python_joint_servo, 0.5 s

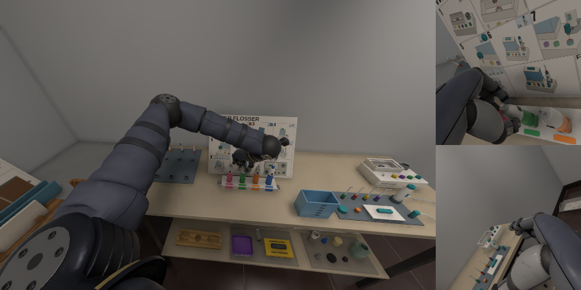R joints -36 32 77 129 99 -57 54, 339 -471 289, 71 67 -21, 69 -72 3, 96, tips 15 -12 123, 21 106 124, 4 106 125, -13 107 122, -28 104 102. L joints 105 33 -116 101 70 -96 132, 558 223 112, 1 2 -100, -45 -90 -3, 8, tips 15 -30 124, 16 -62 125, 7 -44 70, -10 -40 62, -21 -39 56. Torso joints 639. Base. Head 36 36. Camera 122 50 566, 66 47 -59, 58 -81 0
right.servo_j([-0.635, 0.552, 1.348, 2.259, 1.724, -0.988, 0.942])
right.gripper.move(0.096)
right.move_thumb(0.015, -0.012, 0.123)
right.move_index(0.021, 0.106, 0.124)
right.move_middle(0.004, 0.106, 0.125)
right.move_ring(-0.013, 0.107, 0.122)
right.move_little(-0.028, 0.104, 0.102)
left.servo_j([1.827, 0.572, -2.017, 1.771, 1.213, -1.671, 2.298])
left.gripper.move(0.008)
left.move_thumb(0.015, -0.030, 0.124)
left.move_index(0.016, -0.062, 0.125)
left.move_middle(0.007, -0.044, 0.070)
left.move_ring(-0.010, -0.040, 0.062)
left.move_little(-0.021, -0.039, 0.056)
torso.move(0.639)
base.move(0.000, 0.000, 0.000)
head.move(0.621, 0.627)

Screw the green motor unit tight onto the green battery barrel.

right.servo_j([-0.635, 0.552, 1.346, 2.258, 1.724, -0.987, 0.941])
left.servo_j([1.897, 0.880, -2.096, 1.998, 0.944, -1.076, 1.487])
left.gripper.move(0.000)
left.move_thumb(0.017, -0.046, 0.119)
left.move_index(0.019, -0.044, 0.119)
left.move_middle(0.007, -0.044, 0.066)
left.move_ring(-0.010, -0.041, 0.057)
left.move_little(-0.021, -0.040, 0.053)
head.move(0.620, 0.627)
